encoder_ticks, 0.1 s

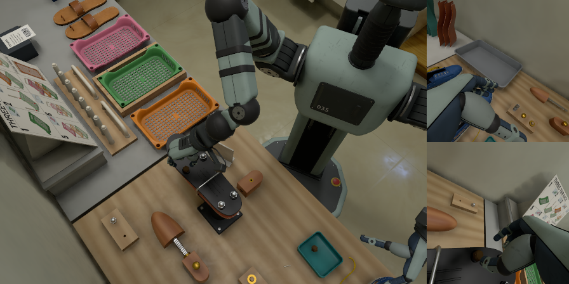R joints 156 23 25 121 68 -11 41, 446 -323 222, 0 -1 -100, 46 -89 1, 21, tips 13 16 104, 13 63 105, 5 37 62, -8 34 55. L joints 145 50 65 111 57 -9 36, 529 156 355, 24 -75 -61, -78 -52 33, 81, tips 13 10 103, 18 -89 104, 3 -89 105, -11 -90 102. Torso joints 674. Base. Camera 775 -75 1093, -43 -21 -88, -43 90 0
3824,2306,2335,3429,2824,1922,2512,21,13,16,104,13,63,105,5,37,62,-8,34,55,3695,2619,2783,3311,2698,1951,2456,81,13,10,103,18,-89,104,3,-89,105,-11,-90,102,674,0,0,2048

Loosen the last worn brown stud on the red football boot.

3823,2304,2336,3431,2823,1923,2516,21,13,16,104,13,63,105,5,36,62,-8,34,56,3695,2619,2783,3311,2698,1951,2456,81,13,10,103,18,-89,104,3,-89,105,-11,-90,102,674,0,0,2048
